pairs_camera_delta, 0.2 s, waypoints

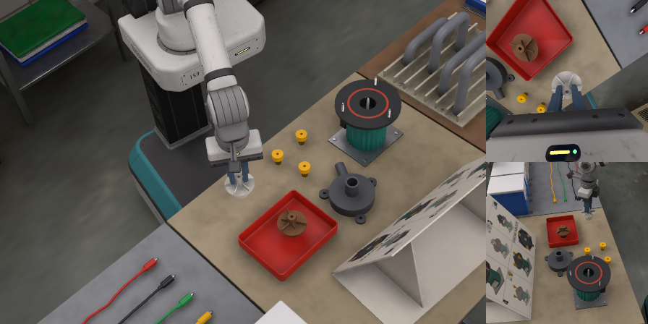R -10 31 1565, 9 62 78, -99 17 -3, 17. Camera 1368, -9 -62 -78

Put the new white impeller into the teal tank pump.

position x=+45 y=-43 z=-6 rotation rx=+0.2 ry=+0.0 rz=-0.2 grip=-9
